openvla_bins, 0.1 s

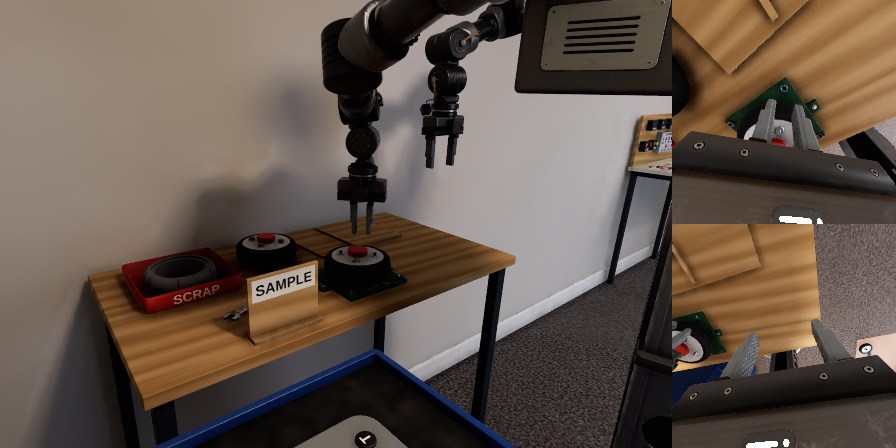R 278 -165 1145, -1 95 30, 80 -17 57, 70. L 61 11 1033, 0 95 30, 98 6 -19, 23. Base. Camera 1255, 1 -95 -30

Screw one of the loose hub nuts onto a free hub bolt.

128 128 128 128 128 128 163 128 136 132 129 127 127 53 128 128 128
